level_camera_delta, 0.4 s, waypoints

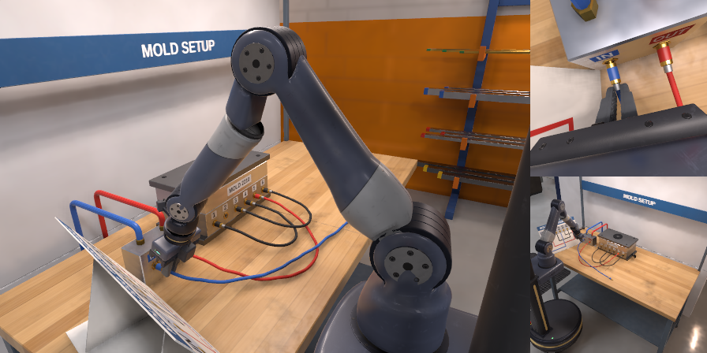R -244 531 699, -34 92 22, 53 0 85, 9. Base. Camera 588, -1 39 92, 100 3 0

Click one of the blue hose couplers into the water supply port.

R487497508502500503491 B500500500
